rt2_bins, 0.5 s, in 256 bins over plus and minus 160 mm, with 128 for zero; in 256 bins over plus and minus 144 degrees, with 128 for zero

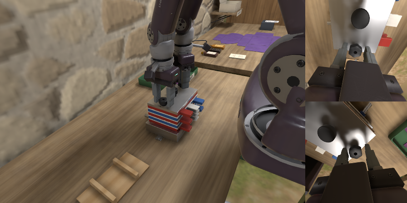R 395 -123 968, -1 0 -100, 78 -62 0, 44. L 392 22 968, -1 0 -100, -100 6 1, 44. Base. Camera 109 478 1324, 49 -67 -56, -83 -55 -6

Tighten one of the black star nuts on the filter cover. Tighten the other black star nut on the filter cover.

0 128 129 127 128 128 181 134 128 128 128 128 128 181 136 128 128 128
